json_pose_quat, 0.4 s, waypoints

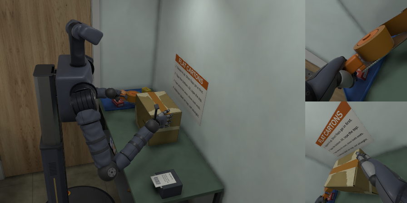R 471 2 257, -16 95 -25, 97 11 -22, 29, tips 56 104 74, 27 143 97, 5 151 105, -18 145 98, -40 125 83. L 315 480 75, 7 32 -94, -40 -86 -32, 0, tips 15 -57 112, 20 -39 78, 5 -35 76, -8 -29 73, -19 -29 73. Base. Camera 71 -1348 1153, 23 83 -50, 97 -22 8
{"right": {"position": [0.471, 0.002, 0.257], "rotation": [0.510, -0.577, -0.542, -0.337], "gripper": 0.029, "thumb": [0.056, 0.104, 0.074], "index": [0.027, 0.143, 0.097], "middle": [0.005, 0.151, 0.105], "ring": [-0.018, 0.145, 0.098], "little": [-0.040, 0.125, 0.083]}, "left": {"position": [0.315, 0.480, 0.075], "rotation": [0.166, -0.964, 0.207, -0.001], "gripper": 0.000, "thumb": [0.015, -0.057, 0.112], "index": [0.020, -0.039, 0.078], "middle": [0.005, -0.035, 0.076], "ring": [-0.008, -0.029, 0.073], "little": [-0.019, -0.029, 0.073]}, "base": [0.000, 0.000, 0.000]}

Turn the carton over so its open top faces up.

{"right": {"position": [0.454, 0.019, 0.202], "rotation": [0.558, -0.561, -0.449, -0.416], "thumb": [0.057, 0.104, 0.074], "middle": [0.005, 0.155, 0.101], "ring": [-0.018, 0.144, 0.098]}, "left": {"position": [0.177, 0.405, 0.025], "rotation": [0.193, -0.976, 0.102, -0.015], "thumb": [0.014, -0.075, 0.100], "index": [0.020, -0.036, 0.071], "middle": [0.006, -0.033, 0.072], "ring": [-0.008, -0.029, 0.069], "little": [-0.016, -0.028, 0.069]}}
